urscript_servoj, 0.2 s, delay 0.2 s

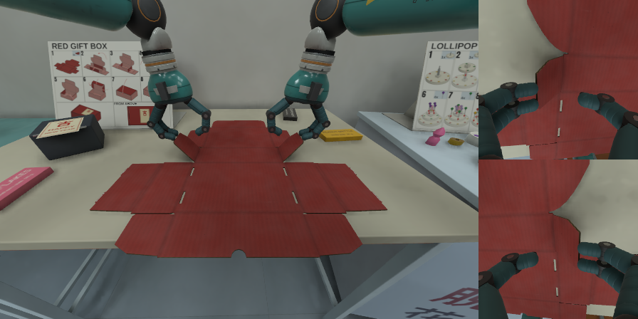R joints 78 40 -62 73 -99 83 -44, 558 -129 62, 1 12 -99, 0 -99 -12, 47, tips 0 -33 129, 12 31 130, -12 31 130. L joints 85 43 -76 72 -88 74 -44, 559 131 62, 1 -13 -99, 1 -99 13, 48, tips 0 33 130, 12 -32 130, -12 -32 130. Torso joints 475. Base. Head 0 35. Camera 195 0 245, 82 0 -57, 0 -100 0
servoj([1.3531, 0.7034, -1.0878, 1.2655, -1.7272, 1.4437, -0.7756]) # right
rq_move(160) # right
set_thumb([0.000, -0.033, 0.129]) # right
set_index([0.012, 0.031, 0.130]) # right
set_middle([-0.012, 0.031, 0.130]) # right
servoj([1.4787, 0.7531, -1.3295, 1.2557, -1.5366, 1.2994, -0.7754]) # left
rq_move(159) # left
set_thumb([0.000, 0.033, 0.130]) # left
set_index([0.012, -0.032, 0.130]) # left
set_middle([-0.012, -0.032, 0.130]) # left
set_torso([0.475])
set_base([0.000, 0.000, 0.0000])
set_head([-0.0006, 0.6102])

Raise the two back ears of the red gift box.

servoj([1.3561, 0.7236, -1.0780, 1.2837, -1.7115, 1.4475, -0.7821]) # right
rq_move(171) # right
set_index([0.012, 0.026, 0.130]) # right
set_middle([-0.012, 0.026, 0.129]) # right
servoj([1.4823, 0.7761, -1.3188, 1.2801, -1.5243, 1.3030, -0.7787]) # left
rq_move(173) # left
set_index([0.012, -0.026, 0.130]) # left
set_middle([-0.012, -0.026, 0.130]) # left
set_torso([0.474])
set_base([0.000, 0.000, 0.0001])
